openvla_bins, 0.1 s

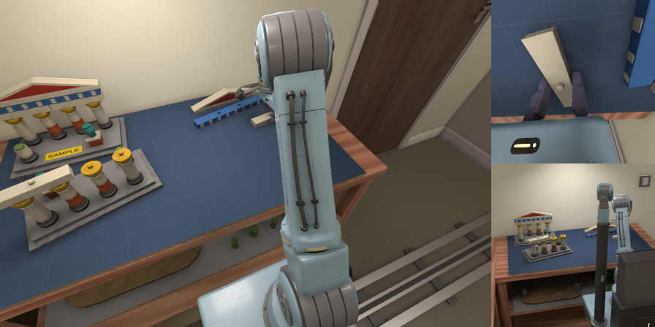R 70 -169 786, -1 66 75, -50 -65 57, 34. Base. Camera 505, 0 -66 -75

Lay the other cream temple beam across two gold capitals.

128 128 128 128 128 128 58 128 128 128
